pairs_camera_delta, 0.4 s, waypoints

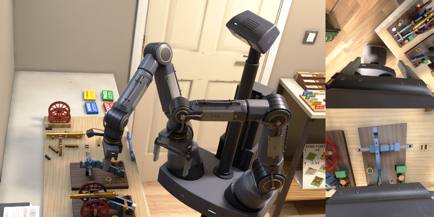R -224 227 1791, -24 84 48, -21 -53 82, 7. L 27 195 1573, -14 85 51, -83 -38 41, 110. Base. Camera 1208, 14 -85 -50

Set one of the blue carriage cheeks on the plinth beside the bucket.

R: position x=+0 y=+3 z=+2 grip=-7 | L: position x=+0 y=+0 z=+0 rotation rx=+0.0 ry=+0.0 rz=+0.1 | base forward=+0 left=+0 turn_left=+0.0
